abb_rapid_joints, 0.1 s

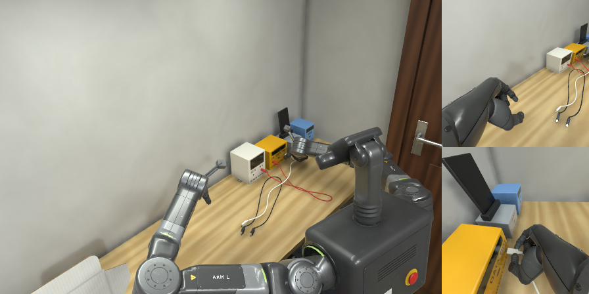R joints 81 38 -76 67 32 -70 134, 735 -356 30, 63 19 -75, 14 -98 -13, 2, tips 17 34 106, 18 57 108, 7 45 62, -10 43 56, -22 41 51. L joints 141 68 -115 119 91 -54 60, 484 220 232, 8 -38 -92, -100 1 -9, 14, tips 15 -27 124, 16 -68 126, 7 -43 74, -10 -40 66, -21 -39 60. Torso joints 209. Base. Camera -401 651 1012, 74 -43 -52, -53 -84 -7
T_ROB_R: MoveAbsJ [81.3,38.1,-76.1,66.6,32.3,-70.1,134.1], vmax, fine, tool0;
T_ROB_R: g_MoveTo 1.7;
T_ROB_R: Set_thumb [17.1,34.4,105.9];
T_ROB_R: Set_index [18.4,56.9,108.1];
T_ROB_R: Set_middle [6.7,45.4,62.4];
T_ROB_R: Set_ring [-10.2,42.5,56.2];
T_ROB_R: Set_little [-21.8,41.5,51.0];
T_ROB_L: MoveAbsJ [141.4,68.1,-115.1,118.6,90.6,-54.4,59.7], vmax, fine, tool0;
T_ROB_L: g_MoveTo 14.0;
T_ROB_L: Set_thumb [15.3,-26.6,123.9];
T_ROB_L: Set_index [15.6,-67.7,125.9];
T_ROB_L: Set_middle [6.6,-43.4,74.0];
T_ROB_L: Set_ring [-9.8,-40.1,66.3];
T_ROB_L: Set_little [-21.1,-38.8,59.7];
Set_torso [208.8];
Set_base [0.0,0.0,0.0];

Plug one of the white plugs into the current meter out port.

T_ROB_R: MoveAbsJ [81.5,37.5,-76.0,65.7,32.8,-70.1,133.6], vmax, fine, tool0;
T_ROB_R: g_MoveTo 0.5;
T_ROB_R: Set_thumb [19.8,46.5,99.8];
T_ROB_R: Set_index [20.6,45.1,101.5];
T_ROB_R: Set_middle [6.8,45.5,62.2];
T_ROB_R: Set_ring [-10.5,42.0,55.8];
T_ROB_R: Set_little [-21.3,41.5,51.0];
T_ROB_L: MoveAbsJ [141.3,68.0,-115.1,118.5,90.6,-54.3,59.6], vmax, fine, tool0;
T_ROB_L: g_MoveTo 14.1;
T_ROB_L: Set_thumb [15.2,-26.4,123.9];
T_ROB_L: Set_index [14.7,-68.4,125.9];
T_ROB_L: Set_middle [6.5,-44.2,74.1];
T_ROB_L: Set_ring [-9.8,-40.1,65.7];
T_ROB_L: Set_little [-20.9,-38.7,59.8];
Set_base [0.1,0.0,0.0];
